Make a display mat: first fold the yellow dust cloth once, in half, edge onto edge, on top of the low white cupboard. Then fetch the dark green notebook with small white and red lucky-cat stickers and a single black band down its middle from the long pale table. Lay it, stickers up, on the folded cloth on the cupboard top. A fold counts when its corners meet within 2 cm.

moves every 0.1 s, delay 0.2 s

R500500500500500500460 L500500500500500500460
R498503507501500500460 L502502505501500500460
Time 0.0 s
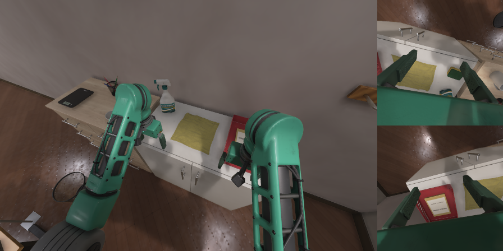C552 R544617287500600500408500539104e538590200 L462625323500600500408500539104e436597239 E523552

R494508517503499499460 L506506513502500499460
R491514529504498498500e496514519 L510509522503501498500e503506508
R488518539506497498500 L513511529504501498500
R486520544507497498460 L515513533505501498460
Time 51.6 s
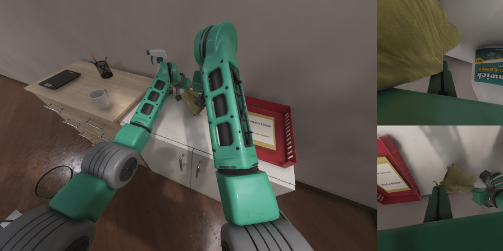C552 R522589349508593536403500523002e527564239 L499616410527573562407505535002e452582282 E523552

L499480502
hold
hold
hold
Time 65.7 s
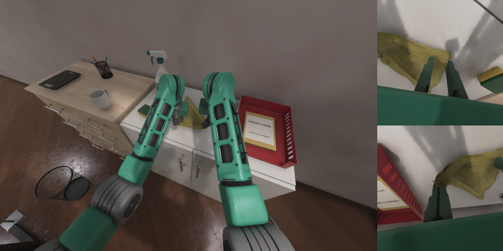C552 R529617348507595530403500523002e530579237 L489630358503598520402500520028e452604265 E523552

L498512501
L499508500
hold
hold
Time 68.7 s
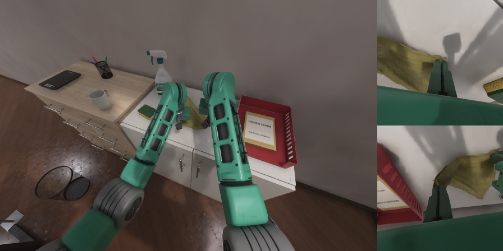C552 R529616348507595530403500523002e531579237 L491636358504598520402500518002e452606265 E523552

R499477499501499501500 L495465514503504499500
R496476501 L494463518504506500500
R491473504503498502500 L492461522505509500500
R485471507505496504500 L490459527506512500500
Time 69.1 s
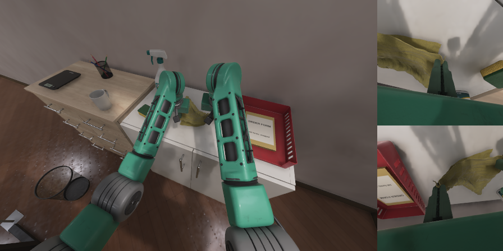C552 R530608347506595531402499522002e531576237 L490623363506597524403500523002e452599269 E523552

R480473509507495505500 L488460531508514501500
R478474510508495504500 L489463533509516502500
R479478510507495503500 L491469532508515502500
R480479511507495502500 L493474531508514503500
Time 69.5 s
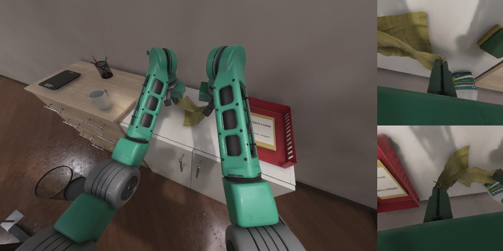C552 R523596350500592538402493517002e529573238 L486607375510594532408496540002e450588276 E523552

R481482512507495501500 L495478531509513504500
R480484512507495500500 L497481531510512504500
R482487512507496500500 L498486527508510504500
R486491510506497500500 L499491522507508504500
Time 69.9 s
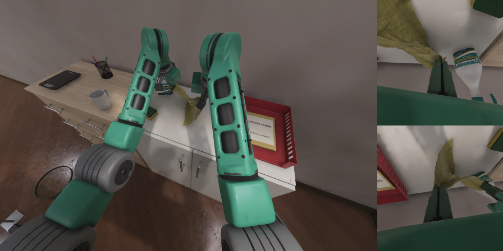C552 R515587354495588547401490509002e527570239 L483596388513591540419486557002e449578281 E523552

R493495506 L500495512504505503500
R497499501501499500500 L500499503502502501500
L500500500
hold
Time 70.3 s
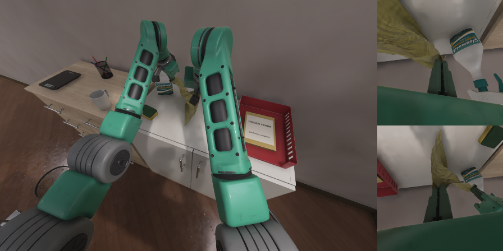C552 R510584358493585553401489504002e525569239 L483592396513588546425478563002e449574283 E523552

hold
hold
hold
hold
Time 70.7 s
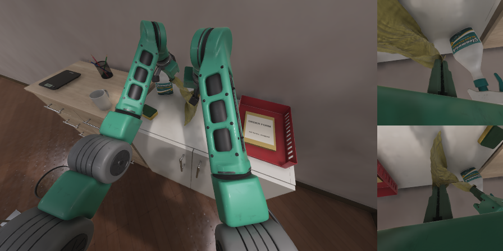C552 R510584358493585553401489504002e525570239 L482592396513587547426478563002e449574283 E523552

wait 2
B500501499
B501507491
B503520475
B505535457
R498499503500500500500 B507545444
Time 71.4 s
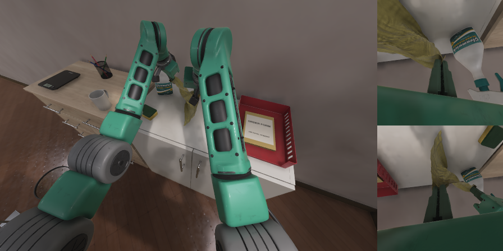C552 R510584358493585553401490504002e525570239 L483593396513588547425478563002e449574283 E523552

R498499502 B508548439
B507546442
B505537454
B503524470
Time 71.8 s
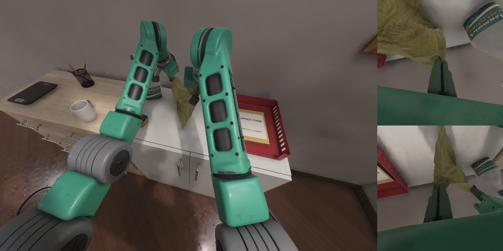C552 R510584358493585553401489504002e526570239 L482592396513588547426478563002e449574283 E523552

hold
hold
hold
hold
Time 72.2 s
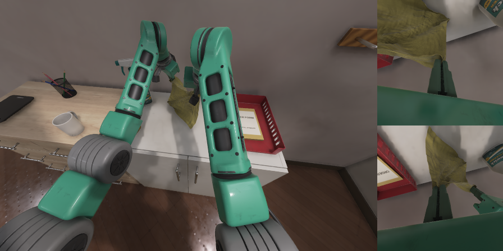C552 R510584358493585553401489504002e526569239 L482592396513588547426478563002e450574283 E523552

L499499501
hold
hold
hold
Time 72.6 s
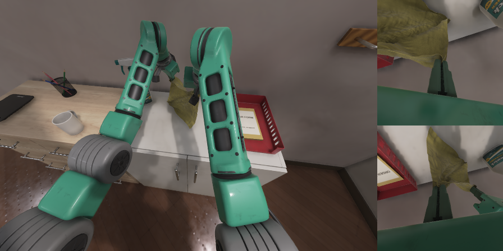C552 R510584358493585553401490504002e525569239 L483592396513587547426478563002e449574283 E523552

hold
hold
hold
hold
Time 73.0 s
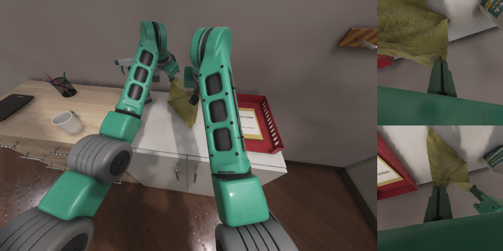C552 R510584358493585553401490504002e525569239 L483592396513587547426478563002e449574283 E523552

hold
R495495502501500501500 L495495502501501501500
R490490505501501502500 L490490504
R485484507502501502500 L486484506501502502500
R483482509503501502500 L484483507501503502500
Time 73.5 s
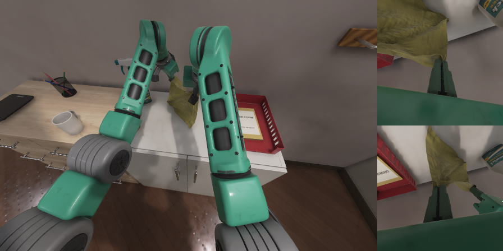C552 R508582359492584553401488504002e525567240 L481591396513587547426477563002e448573283 E523552

R485484508503501502500 L485484506502503502500
R488488506502501502500 L488489505501502502500
R493493503 L494493503501501501500
R498497501
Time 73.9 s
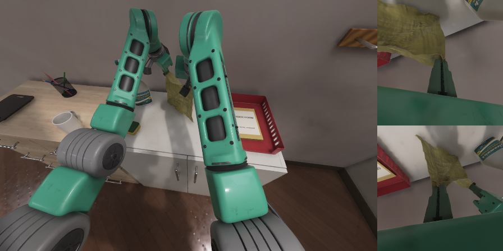C552 R502576362491582556401486505002e523562240 L475585399512587548429474565002e446570285 E523552

L500500500
hold
hold
hold
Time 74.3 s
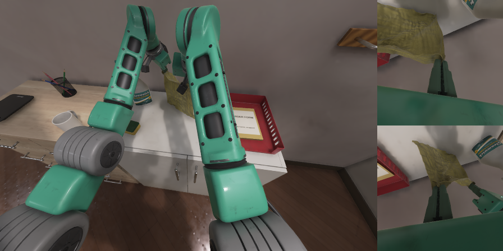C552 R501575362491582557401485505002e522560241 L474584399512586549430473566002e446568285 E523552

hold
hold
hold
hold
